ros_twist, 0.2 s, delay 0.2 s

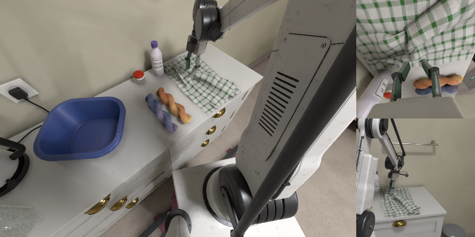R 606 -1 910, -7 15 -99, -90 -44 -1, 33. Camera 46 186 1386, 51 -11 -86, -21 -98 0

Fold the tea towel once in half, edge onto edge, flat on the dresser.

twist: {linear: {x: -0.205, y: -0.076, z: -0.023}, angular: {x: -0.23, y: -0.09, z: 0.00}}
gripper: {position: 0.033}
